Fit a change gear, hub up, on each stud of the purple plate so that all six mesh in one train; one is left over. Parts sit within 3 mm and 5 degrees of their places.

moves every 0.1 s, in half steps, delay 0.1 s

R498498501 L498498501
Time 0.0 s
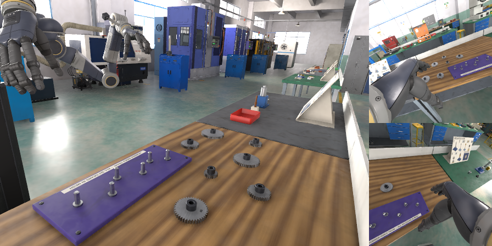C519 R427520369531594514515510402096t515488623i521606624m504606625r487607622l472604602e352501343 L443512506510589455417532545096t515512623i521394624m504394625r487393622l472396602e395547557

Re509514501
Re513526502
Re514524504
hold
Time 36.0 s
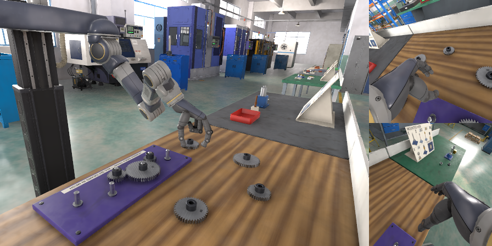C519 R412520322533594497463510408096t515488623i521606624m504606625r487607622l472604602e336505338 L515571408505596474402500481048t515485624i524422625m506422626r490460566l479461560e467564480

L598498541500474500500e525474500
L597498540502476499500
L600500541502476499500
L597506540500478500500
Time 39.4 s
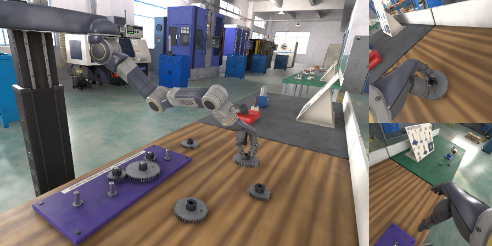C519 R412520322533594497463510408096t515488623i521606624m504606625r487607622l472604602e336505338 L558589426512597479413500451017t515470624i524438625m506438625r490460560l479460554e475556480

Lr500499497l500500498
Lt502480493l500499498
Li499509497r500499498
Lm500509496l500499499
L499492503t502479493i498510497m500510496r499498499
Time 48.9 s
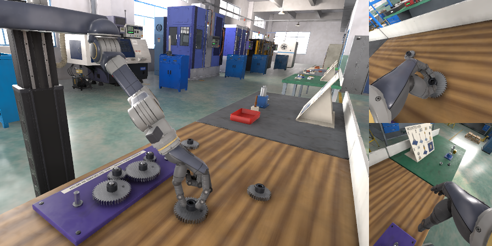C519 R411520322533594497463510408096t515488623i521606624m504606625r487607622l472604602e336505338 L508589359501596473400500495017t515470624i524437625m506438625r490460562l479461556e463551449

L499496503r500500497l500500498
L499482503r500500497l500500498
L499464504
L497432516t503480494i499510497m500510496r499499498l500499498e520482502
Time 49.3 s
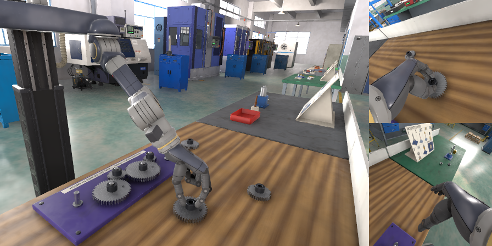C519 R412520322533594497463510408096t515488623i521606624m504606625r487607622l472604602e336505338 L507586359501596473400500495017t515470624i523437625m506438625r491460558l479460553e463551448

L492412532t503478492i499511496m500511495
L482422561500498500500
L473448585502498499500r500499499l500499499
L469474599503498501500
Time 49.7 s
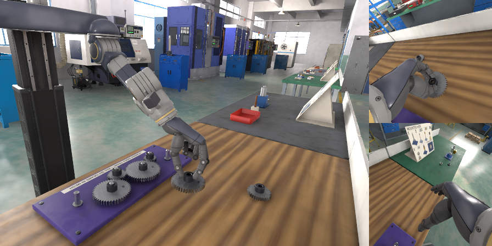C519 R411520322533594497463510408096t515488623i521606624m504606625r487607622l472604602e336505338 L504571371502596473400500494017t516470624i524437625m506438625r490459557l478459552e467553456

L469490603503498501500
L467496606504496501500t502479493r500498499e495544567
L467498604e490540566
L467500604503498501500e481540565
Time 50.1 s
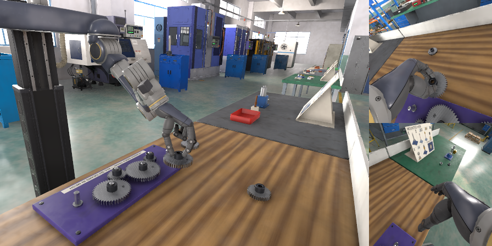C519 R412520322533594497463510408096t515488623i521606624m504606625r487607622l472604602e336505338 L496570393502597475400500492017t516470624i524437625m506438625r490457556l478459551e466562470

L467502604503498501500e474540563
L470506594502498499500e471538558
L475510578502498499500e468532550
L484512554503498501500
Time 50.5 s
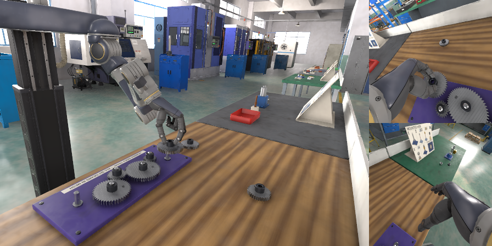C519 R412520322533594497463510408096t515488623i521606624m504606625r487607622l472604602e336505338 L490572412503597476400500491017t516470624i524437625m506438625r490457556l478459551e459571483

L491512530
L494508515
L497500505
hold
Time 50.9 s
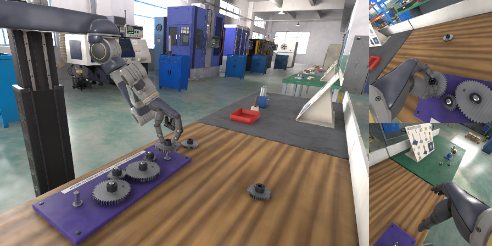C519 R412520322533594497463510408096t515488623i521606624m504606625r487607622l472604602e336505338 L489574416502597477400500490017t516470624i524437625m506438625r490457556l478459551e456573486

hold
L499498503499508496500
L499502503498514494500
L499506504497512497500
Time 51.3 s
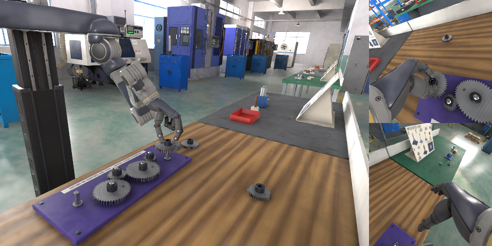C519 R412520322533594497463510408096t515488623i521606624m504606625r487607622l472604602e336505338 L489574416503597476400502495017t516470624i524437625m506438625r490457556l478459551e454574488

L497510505
L499510503
L498510501
L499514503
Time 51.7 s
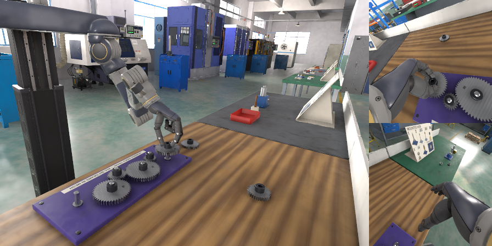C519 R412520322533594497463510408096t515488623i521606624m504606625r487607622l472604602e336505338 L489577416502597475400502498017t516470624i524437625m506438625r490457556l478459551e451576490

L499516503t501479492
L499514503
L499512503
L499512503
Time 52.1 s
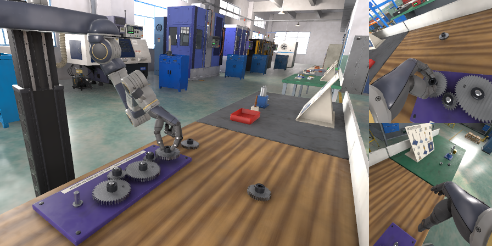C519 R412520322533594497463510408096t515488623i521606624m504606625r487607622l472604602e336505338 L489581416502597475400502498017t515470624i524437625m506438625r490457556l478459551e448578491

L499508503
L499506503
L499504503
L499502503
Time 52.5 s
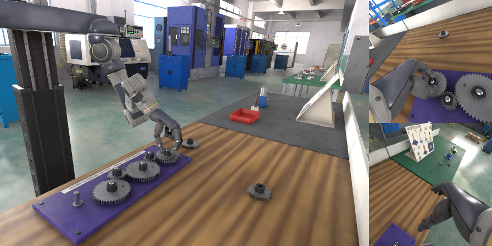C519 R412520322533594497463510408096t515488623i521606624m504606625r487607622l472604602e336505338 L489583416502597475400502498017t515470624i524437625m506438625r490457556l478459551e446579492

L499500503
hold
hold
L499500503t501489497i499506498m500506498
L499496503t499500500i500501500m500501500
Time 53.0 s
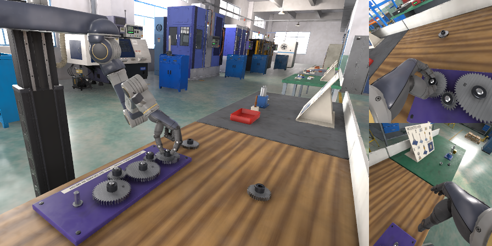C519 R412520322533594497463510408096t515488623i521606624m504606625r487607622l472604602e336505338 L489584416503597475400502498017t515470624i524437625m506438625r490457556l478459551e445579492

L499484503t500501500i500498500m500498500e522492497
L501470504t500502500i500497500m500497500
L508450516500496500500t501503500i500496500m500496500
L515440533500494500500t500508500i500492500m500490500r500501502l500501501
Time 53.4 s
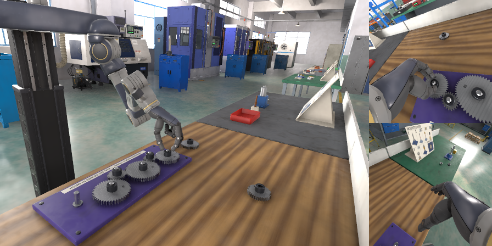C519 R412520322533594497463510408096t515488623i521606624m504606625r487607622l472604602e336505338 L490577418503597475400502497023t515473624i524434625m506435626r490457556l478459551e451576491

L527454556498486501500t500512500i500488500m500487499r500501504l500501503
L538476576498478501500r500503505l501503504
L543492585498472501500m500495500r500501506l501501505e487506530
L545500586496470501500e483506531
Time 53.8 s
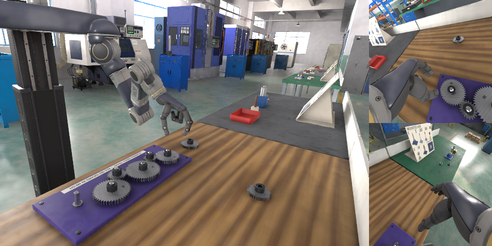C519 R412520322533594497463510408096t515488623i521606624m504606625r487607622l472604602e336505338 L497571432506596474402502482047t515484624i524422625m506422625r490460561l479461556e451576495

L545508584496472501500r500499503l500500503
L541516579498474501500r500500502
L533528567500480500500r500500502l500500502
L525538551500486500500
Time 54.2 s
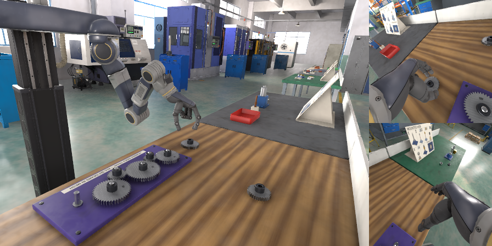C519 R412520322533594497463510408096t515488623i521606624m504606625r487607622l472604602e336505338 L506575449510596474407500464048t515485624i524422625m506422625r490459565l478461559e443579500

L514536531
L507524515r500501501
L501512504
hold
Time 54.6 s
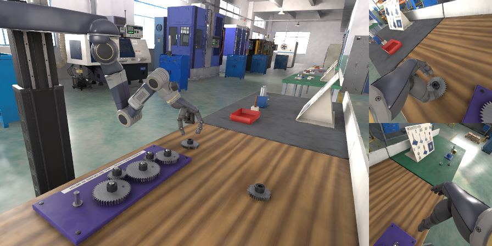C519 R412520322533594497463510408096t515488623i521606624m504606625r487607622l472604602e336505338 L508580453511596474408500461048t515485624i524422625m506422625r490460566l478461560e436582500

hold
hold
L499506503t500495500i500505500m500505500
L499514503
L499522503i500505500m500505500
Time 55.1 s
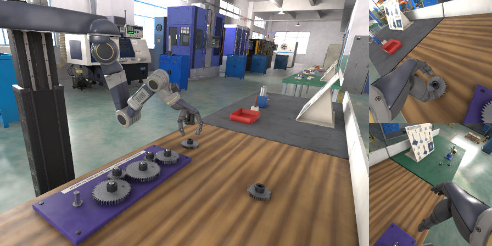C519 R412520322533594497463510408096t515488623i521606624m504606625r487607622l472604602e336505338 L508582453511596474408500461041t515482624i524426625m506426625r490460566l478461560e434582499

L499526503t500496500i500505500m500505500
L499526503i500505500m500505500
L499522503t500497500i500505500m500505500
L498514501t500497500i500505500m500505500
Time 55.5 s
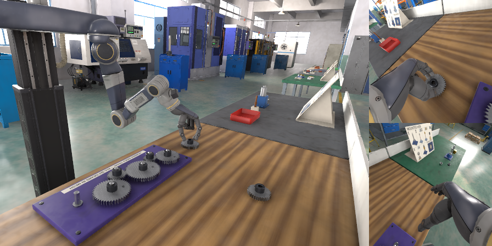C519 R412520322533594497463510408096t515488623i521606624m504606625r487607622l472604602e336505338 L508588453511596474408500461031t515478624i524432625m506432625r490460566l478461560e428583498

L501508502t500496500i500505500m500505500
Li500505500m500505500
L499500503t500496500i500505500m500505500
Lt500496500i500505500m500505500
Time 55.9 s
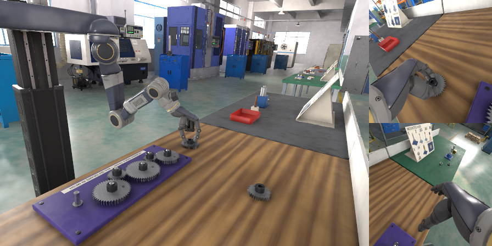C519 R412520322533594497463510408096t515488623i521606624m504606625r487607622l472604602e336505338 L509588453511596474408500461022t515474624i524438626m506437626r490460566l478461560e428584498

Lt500501500i500501500m500501500
Lt500492498i499503498m500503498r500500499l500500499
Lt501484496i498507498m500506497r500500497l501500497
Lt502478494i498509497m500509496
Lr500500497l501499497
